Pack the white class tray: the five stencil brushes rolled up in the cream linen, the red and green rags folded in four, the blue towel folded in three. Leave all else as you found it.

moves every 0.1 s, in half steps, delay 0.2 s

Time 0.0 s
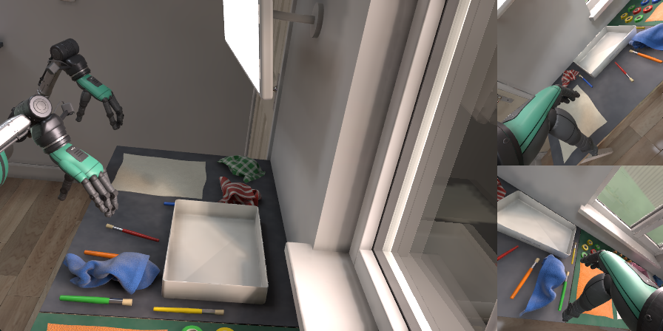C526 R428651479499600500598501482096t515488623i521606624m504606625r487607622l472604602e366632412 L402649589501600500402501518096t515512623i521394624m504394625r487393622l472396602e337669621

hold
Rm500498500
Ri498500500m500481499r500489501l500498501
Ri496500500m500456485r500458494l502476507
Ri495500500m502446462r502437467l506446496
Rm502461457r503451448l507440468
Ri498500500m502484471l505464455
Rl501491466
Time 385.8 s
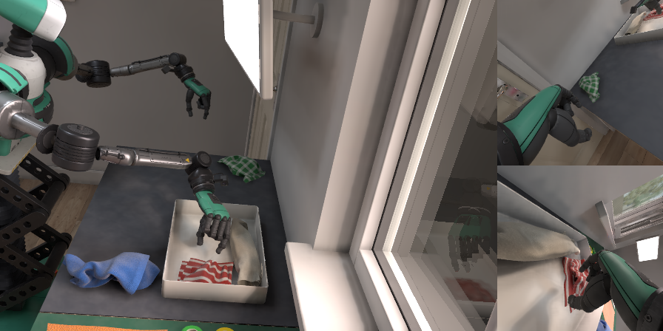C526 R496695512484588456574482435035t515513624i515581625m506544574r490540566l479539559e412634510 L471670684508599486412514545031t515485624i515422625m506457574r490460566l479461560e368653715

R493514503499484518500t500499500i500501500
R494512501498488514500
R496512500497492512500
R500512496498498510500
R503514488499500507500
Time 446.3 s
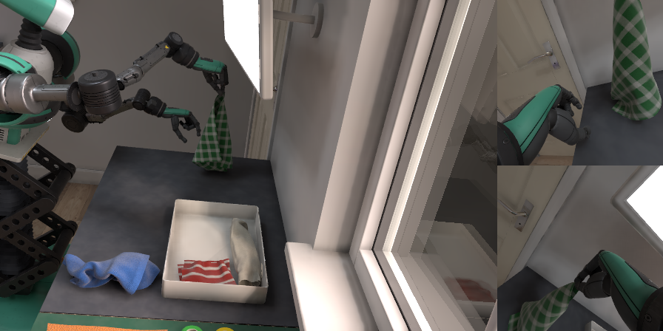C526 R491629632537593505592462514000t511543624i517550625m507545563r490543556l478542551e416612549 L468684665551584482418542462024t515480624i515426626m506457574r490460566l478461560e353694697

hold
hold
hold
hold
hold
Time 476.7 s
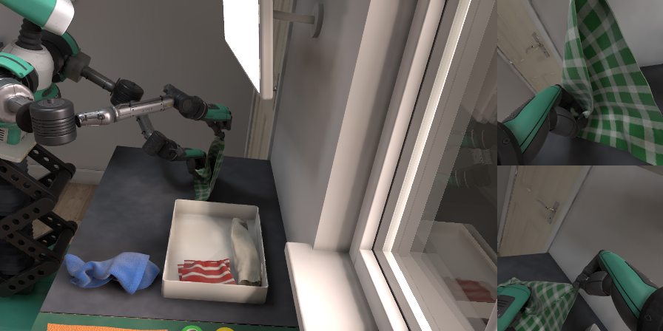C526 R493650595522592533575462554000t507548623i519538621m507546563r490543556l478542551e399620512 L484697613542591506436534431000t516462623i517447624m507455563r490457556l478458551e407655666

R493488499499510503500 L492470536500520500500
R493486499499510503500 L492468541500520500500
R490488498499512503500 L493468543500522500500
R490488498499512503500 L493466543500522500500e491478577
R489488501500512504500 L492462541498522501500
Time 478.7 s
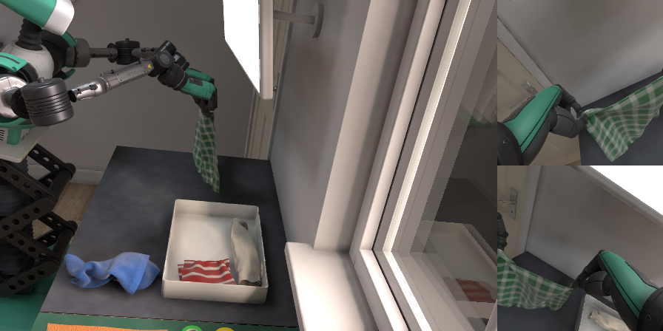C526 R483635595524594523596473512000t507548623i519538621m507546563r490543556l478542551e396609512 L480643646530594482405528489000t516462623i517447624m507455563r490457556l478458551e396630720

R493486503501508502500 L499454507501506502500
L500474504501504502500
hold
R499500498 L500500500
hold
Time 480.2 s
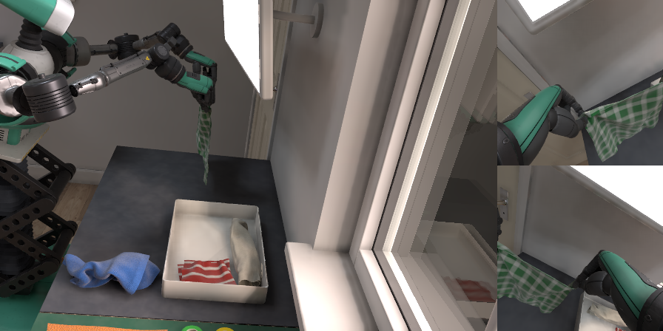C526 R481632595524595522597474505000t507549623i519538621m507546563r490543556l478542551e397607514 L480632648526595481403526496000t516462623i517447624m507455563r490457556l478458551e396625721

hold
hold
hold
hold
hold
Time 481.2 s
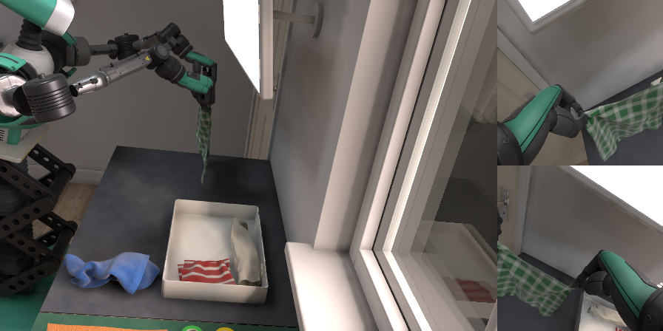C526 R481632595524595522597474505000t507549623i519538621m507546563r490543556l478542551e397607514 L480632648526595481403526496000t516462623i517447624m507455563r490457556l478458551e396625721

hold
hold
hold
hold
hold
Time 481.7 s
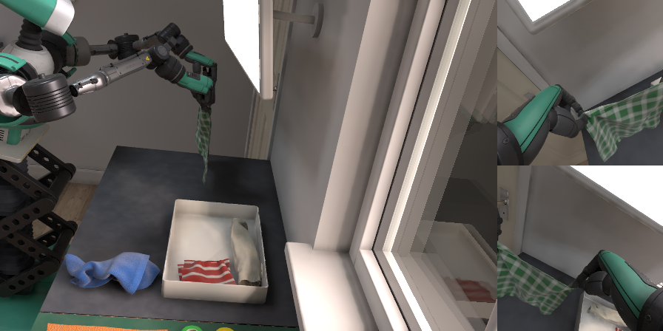C526 R481632595524595522597474505000t507549623i519538621m507546563r490543556l478542551e397607514 L480632648526595481403526496000t516462623i517447624m507455563r490457556l478458551e396625721

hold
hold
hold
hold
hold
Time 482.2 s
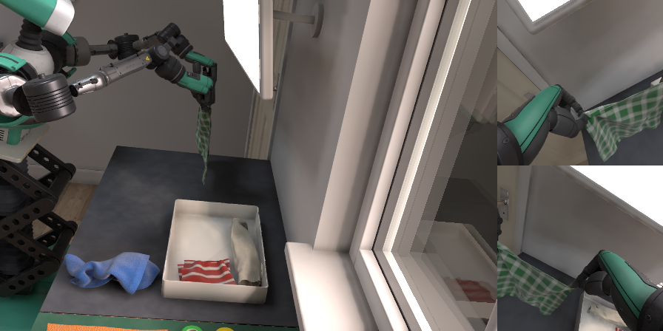C526 R481632595524595522597474505000t507549623i519538621m507546563r490543556l478542551e397607514 L480632648526595481403526496000t516462623i517447624m507455563r490457556l478458551e396625721

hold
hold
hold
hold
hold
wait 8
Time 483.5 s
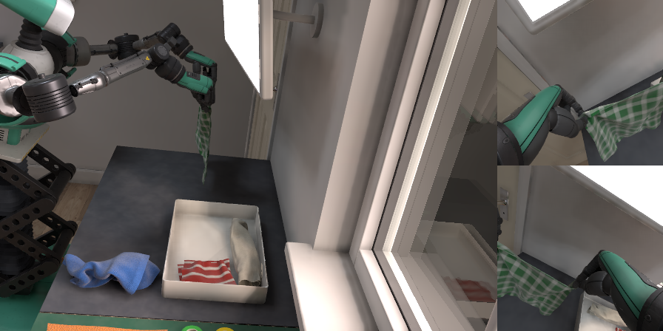C526 R481632595524595522597474505000t507549623i519538621m507546563r490543556l478542551e397607514 L480632648526595481403526496000t516462623i517447624m507455563r490457556l478458551e396625721

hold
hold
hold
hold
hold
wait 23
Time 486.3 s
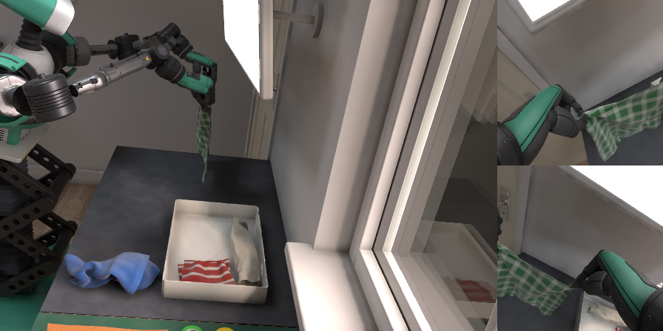C526 R481632595524595522597474505000t507549623i519538621m507546563r490543556l478542551e397607514 L480632648526595481403526496000t516462623i517447624m507455563r490457556l478458551e396625721

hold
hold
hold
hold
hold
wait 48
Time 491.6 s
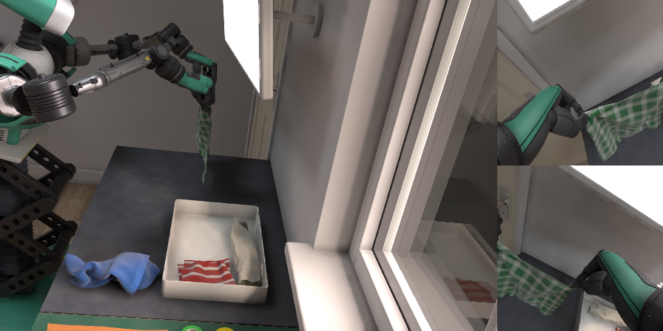C526 R481632595524595522597474505000t507549623i519538621m507546563r490543556l478542551e397607514 L480632648526595481403526496000t516462623i517447624m507455563r490457556l478458551e396625721

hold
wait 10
R509500511 L500502504500494500500
R522500523500498500500 L499504512500490500500
R529500531 L498506514500488500500
R533500533500498500500e525492535 L497506517500486500500
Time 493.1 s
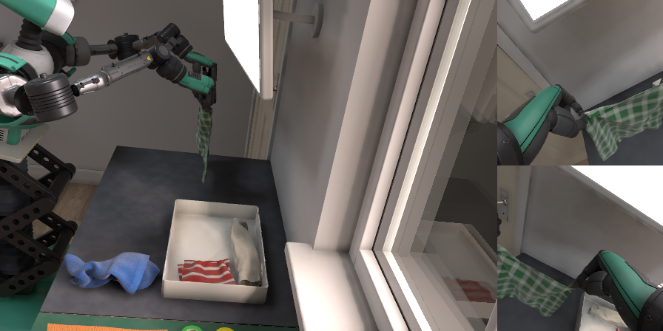C526 R483632597524595522597474505000t507549623i519538621m507546563r490543556l478542551e398606515 L480632649527595481404526493000t516462623i517447624m507455563r490457556l478458551e396625721

R536500536500496500500e524490538 L495506518500484500500
R539500537500496500500 L495506518500482500500
R540500539 L496510520501482502500
R542500540500498500500 L498508519501482502500
R543500542500496500500 L496508520501482502500
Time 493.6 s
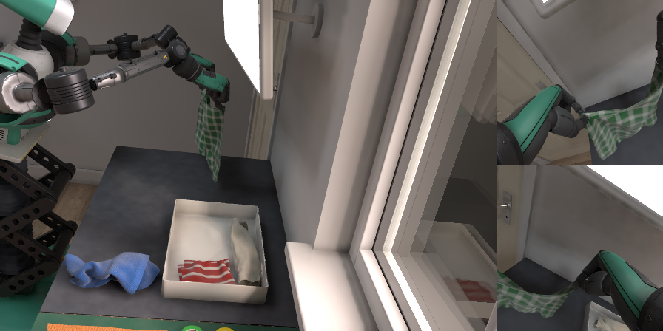C526 R492632606522595522597475508000t507549623i519538621m507546563r490543556l478542551e405605525 L479634654529594485406526479000t516462623i517447624m507455563r490457556l478458551e395625721

R543500542 L496508520500482500500
R541500541502496499500 L496508520500482500500
R539502537 L496508520501482502500e497494503
R537502534500498500500 L497508517501484502500
R535500533499498498500 L497508517500486500500
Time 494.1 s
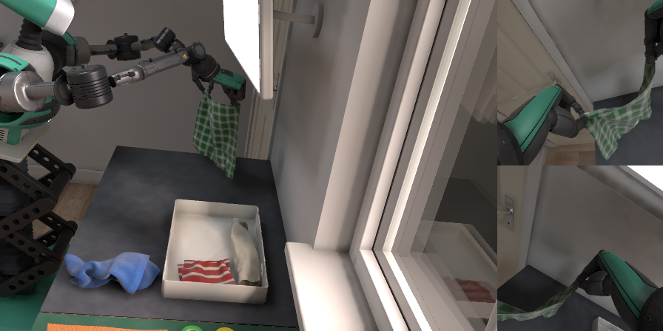C526 R504632618521595523596476511000t507549623i519538621m507546563r490543556l478542551e412606540 L478637659530595490410525463000t516462623i517447624m507455563r490457556l478458551e395626722

R529502529499498498500 L497512512500488500500
R524502524 L497510512501490502500
R519500518 L498508510500494500500
R513502514 L499510507500496500500
R509506509 L500510504
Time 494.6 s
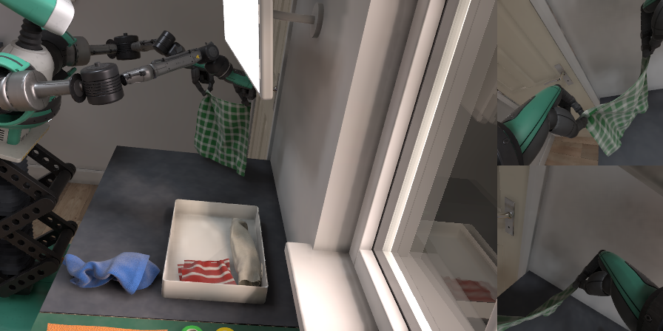C526 R512633626520595523596476513000t507549623i519538621m507546563r490543556l478542551e416608553 L477640663531595493415524453000t516462623i517447624m507455563r490457556l478458551e394626722

R503510503500500500500 L502510504
R499514498 L498514501
R495518494 L494518496
R489522490e497500475 L489522490
R483524486 L484526483500502500500
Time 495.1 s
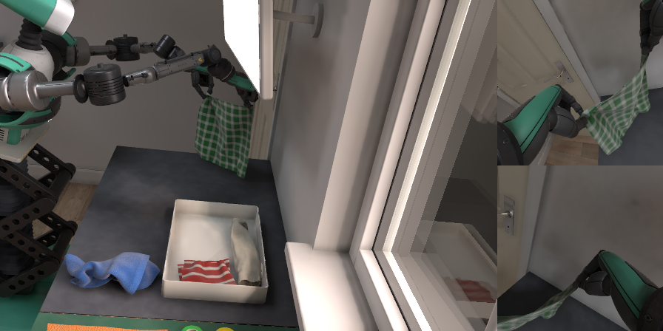C526 R514636627521595523596476513000t507549623i519538621m507546563r490543556l478542551e417609557 L477643664531595494416524452000t516462623i517447624m507455563r490457556l478458551e394627723

R479526479 L479530479500504500500
R475534474500502500500 L476534476500504500500
R471536471 L471536471500504500500
R468538468 L468538468500504500500
R465540466500502500500 L465540466500504500500e501512497
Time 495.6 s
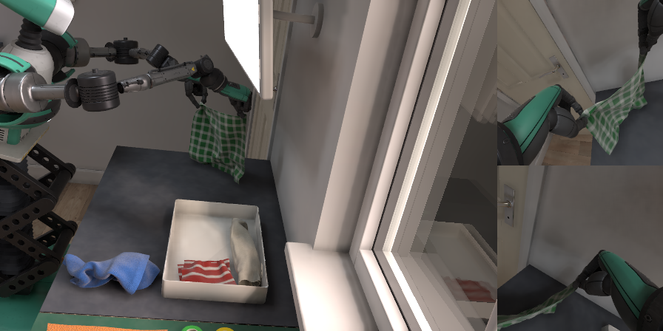C526 R508644622521595523596476512000t507549623i519538621m507546563r490543556l478542551e415611547 L472651659531595493415524454000t516462623i517447624m507455563r490457556l478458551e393630723

R464542464 L463542462500506500500e504512494
R461542463501502502500e481508449 L460544461501506502500e506516493
R460544461501502502500e479508450 L459546459499506503500e507520490
R459542459500502500500e477512449 L459544459500506500500e508520488
R459546457e476516452 L459544457500506500500
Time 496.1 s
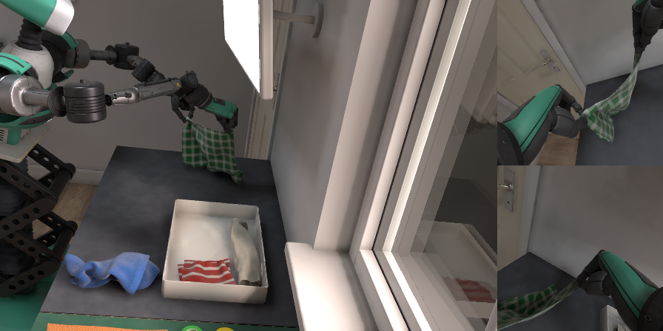C526 R499655612522595523596475510000t507549623i519538621m507546563r490543556l478542551e411614533 L463663649530595492412524458000t516462623i517447624m507455563r490457556l478458551e394635722

R459546457500502500500 L457544458500506500500
R459544459501504502500 L459544459500506500500
R460542461 L460544461500506500500
R463540462498502501500 L460542461501506502500
R464540464 L464538464501506502500
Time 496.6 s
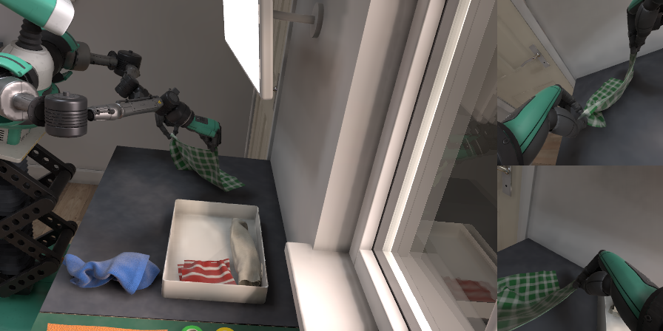C526 R488668600522595523597475507000t507549623i519538621m507546563r490543556l478542551e404618519 L452675638530595490410524463000t516462623i517447624m507455563r490457556l478458551e396641718

R466538465500502500500 L465536466500504500500
R470534468 L468534468498504501500e508516479
R471530471 L471530471500504500500
R476526476498502501500 L476526476500504500500
R480524480 L480522480
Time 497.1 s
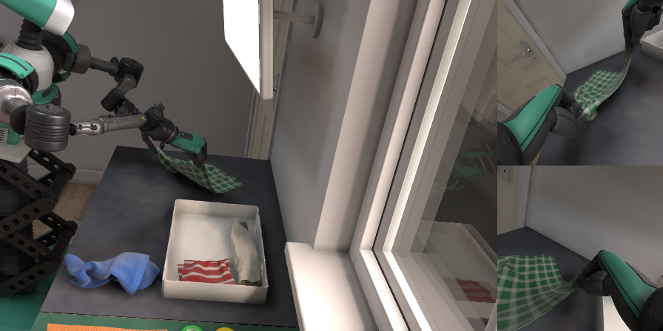C526 R479678591523595522597475506000t507549623i519538621m507546563r490543556l478542551e397623510 L442685628529595488409524467000t516462623i517447624m507455563r490457556l478458551e399647711

R489512490 L489512490500502500500
R496504495
hold
hold
hold
hold
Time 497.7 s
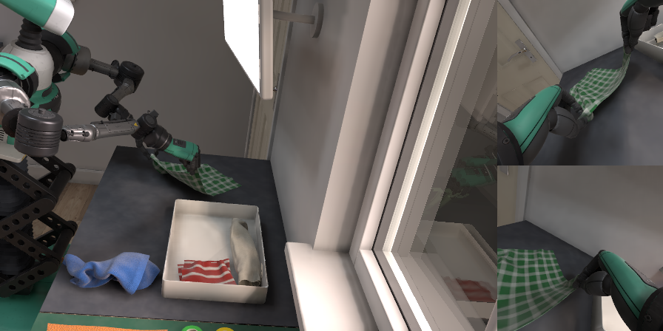C526 R475682587523595521597476505000t507549623i519538621m507546563r490543556l478542551e393625506 L439689625529595488408524469000t516462623i517447624m507455563r490457556l478458551e400650708

hold
hold
hold
hold
hold
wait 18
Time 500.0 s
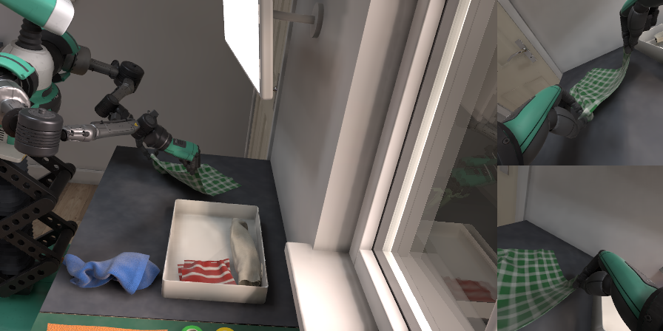C526 R475682587523595521597476505000t507549623i519538621m507546563r490543556l478542551e393625506 L439689625529595488408524469000t516462623i517447624m507455563r490457556l478458551e400650708

hold
hold
hold
hold
hold
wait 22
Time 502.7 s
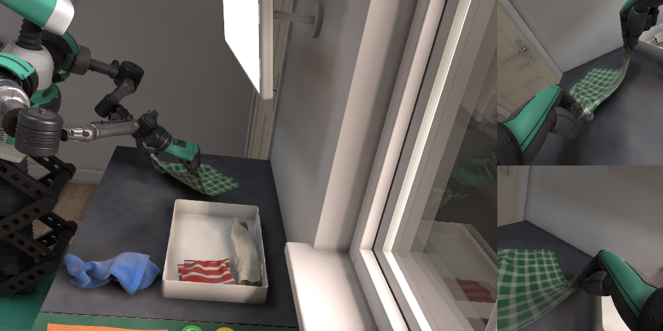C526 R475682587523595521597476505000t507549623i519538621m507546563r490543556l478542551e393625506 L439689625529595488408524469000t516462623i517447624m507455563r490457556l478458551e400650708

hold
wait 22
R513494514500502500500e515490513 L509496511500498500500
R528488527e530488528 L519494522500496500500
R536486536500504500500e535490534 L528490531500494500500
R540486539 L529490535500494500500
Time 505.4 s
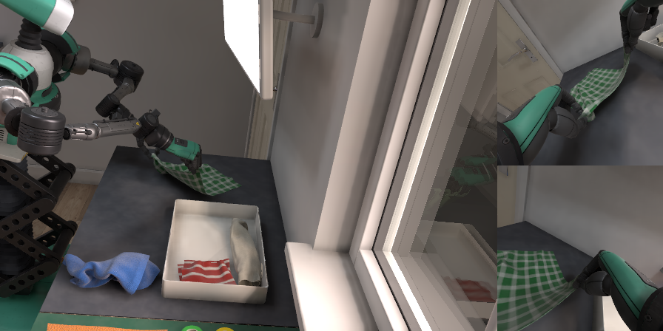C526 R477681589523595521597476504000t507549623i519538621m507546563r490543556l478542551e394625507 L440689626529595488408524468000t516462623i517447624m507455563r490457556l478458551e399649709

R541486541500504500500 L531490534499492498500
R541492541 L529496531500492500500
R542498540502502499500 L531500530500492500500
R542508538502502499500 L530504528500494500500
R540518539500502500500 L529510526500492500500
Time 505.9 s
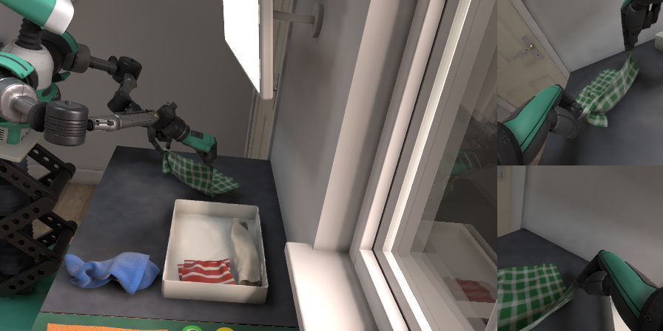C526 R488678600523595521597476502000t507549623i519538621m507546563r490543556l478542551e404623518 L448687635530595490411524462000t516462623i517447624m507455563r490457556l478458551e397647714

R539524537e530510552 L529512526499492498500e499496507
R538526535499502498500e525510550 L529514524499492498500e498496505
R536530532e522516547 L527516521500492500500
R533530529e519518546 L524516518500492500500
R529536524 L520520515500494500500
